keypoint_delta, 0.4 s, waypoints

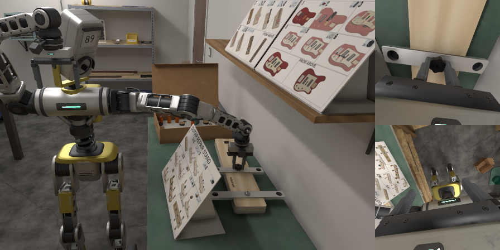R -425 271 871, 0 100 0, -99 0 -13, 110. L 271 715 1080, 0 100 1, 100 0 -3, 32. Base. Camera 783, 2 42 91, 100 -4 0

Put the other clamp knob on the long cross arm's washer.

R500500500 L500500500512500498488500502
